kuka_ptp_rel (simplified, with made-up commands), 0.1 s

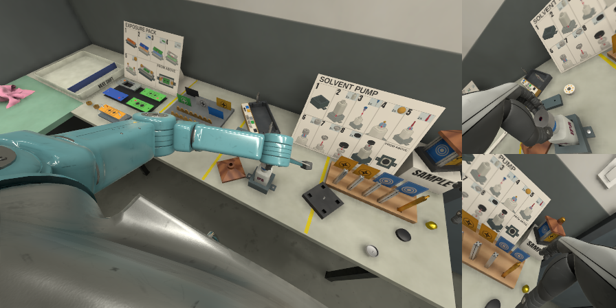R joints 87 61 -107 88 -125 42 -123, 553 -401 203, 0 0 -100, 98 -17 0, 96, tips 15 -12 123, 21 106 124, 4 106 125. L joints 54 23 -79 101 18 -96 96, 466 100 148, -1 0 -100, -91 -42 1, 30, tips 16 -23 124, 24 -68 125, 6 -68 125. Torso joints 431. Base. Camera 97 35 678, 51 29 -81, 49 -87 0

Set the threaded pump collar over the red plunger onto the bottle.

L: PTP_REL {A1 -0.20, A2 0.08, A3 -0.08, A4 -0.05, A5 -0.18, A6 0.20, A7 0.07}
L: GRIP(15.4)
